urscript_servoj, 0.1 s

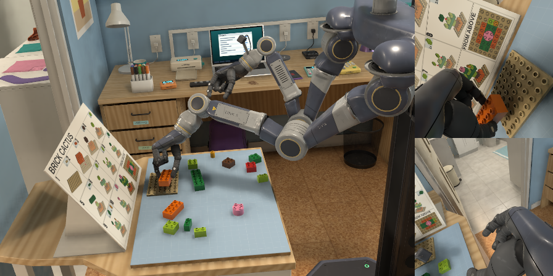R joints 5 27 20 125 19 -103 44, 487 -245 1039, 42 62 -67, 76 -64 -11, 36, tips 15 12 125, 15 82 125, 6 44 74, -10 40 66, -22 39 60. L joints -32 57 7 44 -43 -72 10, 671 21 897, 8 50 -86, -99 16 0, 16, tips 15 -25 124, 15 -66 125, 6 -45 62, -10 -43 56, -22 -42 51. Torso joints 571. Base. Camera 518 1197 1606, 1 -89 -45, -100 3 -8
servoj([0.0888, 0.4630, 0.3556, 2.1738, 0.3282, -1.7931, 0.7748]) # right
rq_move(159) # right
set_thumb([0.015, 0.012, 0.125]) # right
set_index([0.015, 0.082, 0.125]) # right
set_middle([0.006, 0.044, 0.074]) # right
set_ring([-0.010, 0.040, 0.066]) # right
set_little([-0.022, 0.039, 0.060]) # right
servoj([-0.5587, 0.9906, 0.1150, 0.7693, -0.7454, -1.2528, 0.1769]) # left
rq_move(213) # left
set_thumb([0.015, -0.025, 0.124]) # left
set_index([0.015, -0.066, 0.125]) # left
set_middle([0.006, -0.045, 0.062]) # left
set_ring([-0.010, -0.043, 0.056]) # left
set_little([-0.022, -0.042, 0.051]) # left
set_torso([0.571])
set_base([0.000, 0.000, 0.0000])

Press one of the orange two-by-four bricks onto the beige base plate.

set_index([0.015, 0.081, 0.125]) # right
set_little([-0.021, 0.039, 0.059]) # right
servoj([-0.5946, 1.1081, 0.0948, 0.5375, -0.8243, -1.2889, 0.4036]) # left
rq_move(253) # left
set_thumb([0.016, -0.037, 0.121]) # left
set_index([0.016, -0.054, 0.122]) # left
set_ring([-0.011, -0.044, 0.056]) # left
set_base([0.000, 0.000, 0.0003])
